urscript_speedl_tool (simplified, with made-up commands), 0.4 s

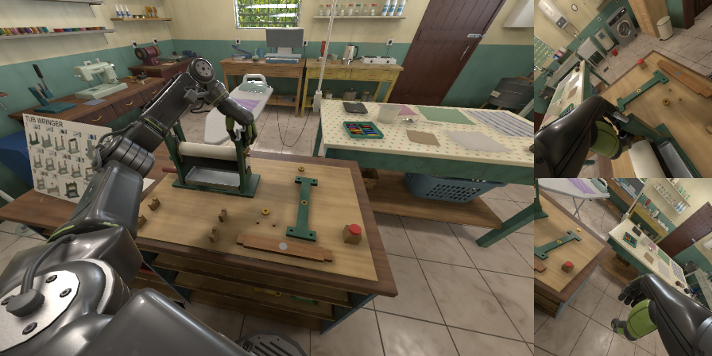R 439 183 70, 0 100 0, 19 0 98, 34, tips 15 22 125, 21 72 125, 4 71 125, -12 72 121, -27 74 109. L -83 310 517, 0 100 0, -98 0 19, 16, tips 15 -30 124, 21 -59 126, 4 -62 126, -13 -58 122, -28 -58 109. Base. Head 26 42. Camera 526, 0 67 74, 100 0 0

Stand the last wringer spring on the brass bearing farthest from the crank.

right: speedl(in_tool([0.002, 0.001, 0.000, 0.00, 0.00, 0.00]), a=5)
right: rq_move(165)
right: set_thumb([0.000, 0.000, 0.000])
right: set_index([0.000, 0.000, 0.000])
right: set_middle([0.000, 0.000, 0.000])
right: set_ring([0.000, 0.000, 0.000])
right: set_little([0.000, 0.000, 0.000])
left: speedl(in_tool([0.000, 0.002, 0.000, 0.00, 0.00, 0.00]), a=5)
left: rq_move(172)
left: set_thumb([0.000, 0.013, 0.000])
left: set_index([0.000, -0.023, 0.000])
left: set_middle([0.000, -0.015, -0.002])
left: set_ring([0.001, -0.032, -0.002])
left: set_little([0.000, -0.039, -0.002])
set_base([0.000, 0.000, 0.000])
set_head([0.00, 0.00])
